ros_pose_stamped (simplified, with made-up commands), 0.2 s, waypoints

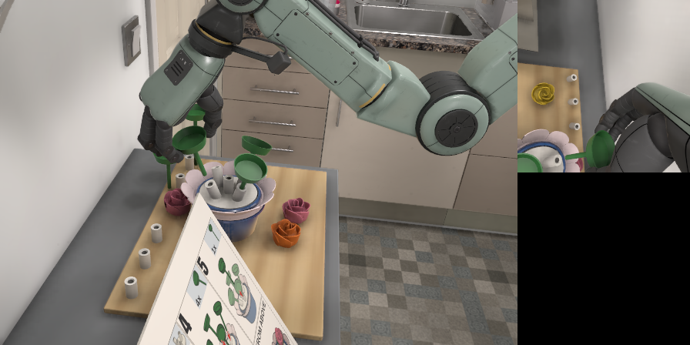R 688 191 214, 11 -47 -88, 59 74 -32, 45, tips 20 23 149, 31 85 150, 8 88 150, -13 51 68. Camera 359 838 603, 27 -81 -52, -94 -34 5
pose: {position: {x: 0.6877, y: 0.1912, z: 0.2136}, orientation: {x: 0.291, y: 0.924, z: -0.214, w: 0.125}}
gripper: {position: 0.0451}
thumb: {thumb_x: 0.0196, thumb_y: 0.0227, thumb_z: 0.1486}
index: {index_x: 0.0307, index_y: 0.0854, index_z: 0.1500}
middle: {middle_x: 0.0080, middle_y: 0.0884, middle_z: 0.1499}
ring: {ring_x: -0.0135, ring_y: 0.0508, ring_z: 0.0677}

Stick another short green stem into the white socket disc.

pose: {position: {x: 0.6852, y: 0.1874, z: 0.2016}, orientation: {x: 0.280, y: 0.925, z: -0.226, w: 0.119}}
gripper: {position: 0.0302}
thumb: {thumb_x: 0.0197, thumb_y: 0.0335, thumb_z: 0.1472}
index: {index_x: 0.0305, index_y: 0.0823, index_z: 0.1492}
middle: {middle_x: 0.0079, middle_y: 0.0818, middle_z: 0.1481}
ring: {ring_x: -0.0135, ring_y: 0.0508, ring_z: 0.0676}
